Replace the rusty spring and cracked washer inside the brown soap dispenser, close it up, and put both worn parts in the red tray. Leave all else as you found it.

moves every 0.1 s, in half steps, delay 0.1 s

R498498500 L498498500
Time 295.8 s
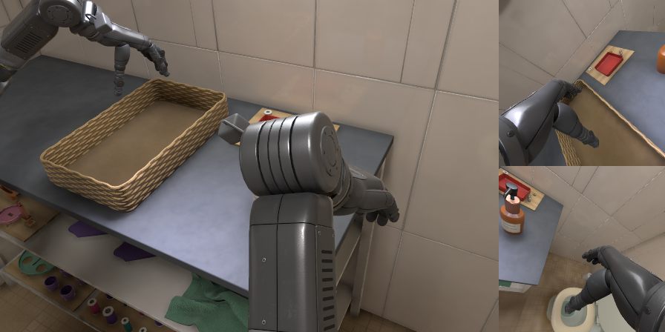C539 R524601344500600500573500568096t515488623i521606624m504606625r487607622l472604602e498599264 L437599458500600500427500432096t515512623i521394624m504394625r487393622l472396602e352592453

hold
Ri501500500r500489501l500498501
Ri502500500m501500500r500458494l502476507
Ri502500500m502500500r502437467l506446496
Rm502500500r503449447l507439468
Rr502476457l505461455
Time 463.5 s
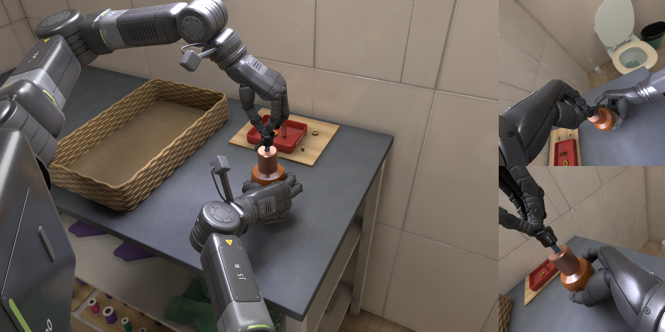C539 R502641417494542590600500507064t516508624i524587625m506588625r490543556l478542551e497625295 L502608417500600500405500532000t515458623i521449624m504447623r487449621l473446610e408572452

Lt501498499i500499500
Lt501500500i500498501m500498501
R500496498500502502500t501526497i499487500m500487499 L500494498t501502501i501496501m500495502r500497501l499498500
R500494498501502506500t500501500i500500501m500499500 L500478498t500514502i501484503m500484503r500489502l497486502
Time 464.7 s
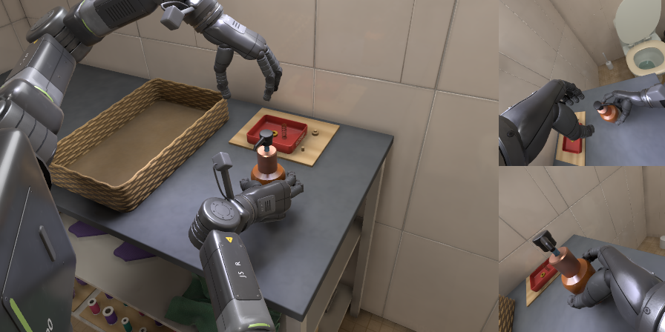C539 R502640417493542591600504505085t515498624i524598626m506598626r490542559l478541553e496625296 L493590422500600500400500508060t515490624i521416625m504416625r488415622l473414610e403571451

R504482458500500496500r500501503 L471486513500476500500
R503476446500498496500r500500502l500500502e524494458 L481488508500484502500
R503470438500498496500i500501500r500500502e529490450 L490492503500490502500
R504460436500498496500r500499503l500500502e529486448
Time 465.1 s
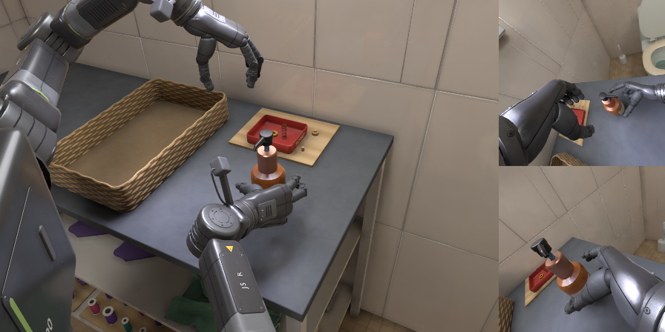C539 R502637408494542591600502506096t515487623i523605624m506607626r490541564l478540557e501624286 L486586426500600500401500488060t515491624i521416625m504416625r488415622l472413609e398573451

R503454442t500501500r500500502e526486456
R502454456r500499501l501500501e521482470
R500464472l501500501
R500472482
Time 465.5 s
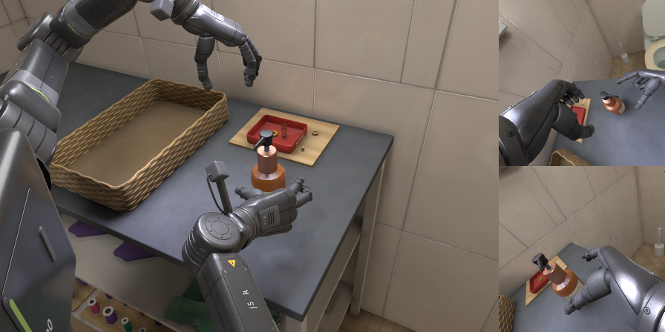C539 R503629399494542591600500506096t515487623i523605625m506607626r490541566l478539559e505622280 L486586426500600500401500487060t515491624i521416625m504416625r488415622l472413609e398573451

R501484488
hold
hold
hold
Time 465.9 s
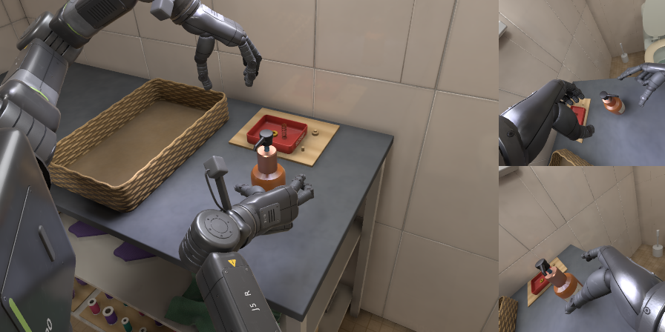C539 R503625396494542591600500507096t515488623i523605625m506607626r490540566l479539559e506621278 L486586426500600500401500487060t515491624i521416625m504416625r488415622l472413609e398573451

hold
hold
R500498500
hold
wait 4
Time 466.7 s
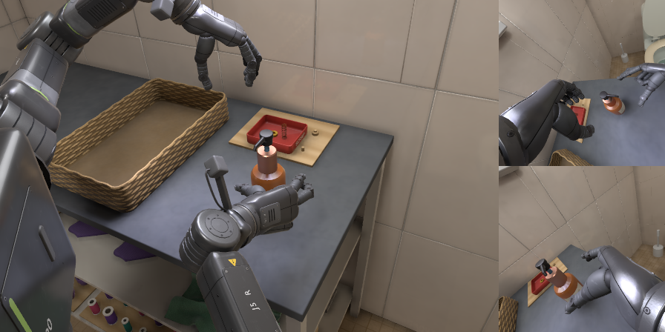C539 R503625396494542591600500507096t515488623i523605625m506607626r490540566l479539559e506621278 L486586426500600500401500487060t515491624i521416625m504416625r488415622l472413609e398573451

hold
hold
hold
hold
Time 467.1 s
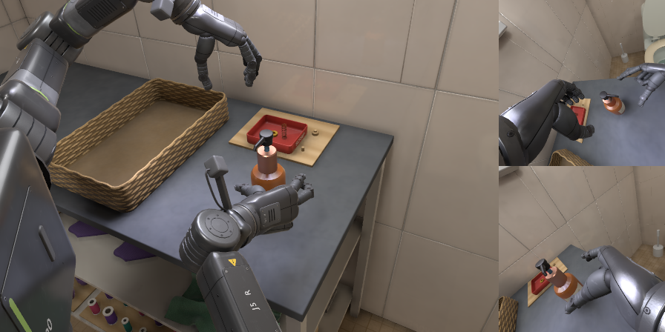C539 R503625396494542591600500507096t515488623i523605625m506607626r490540566l479539559e506621278 L486586426500600500401500487060t515491624i521416625m504416625r488415622l472413609e398573451

done
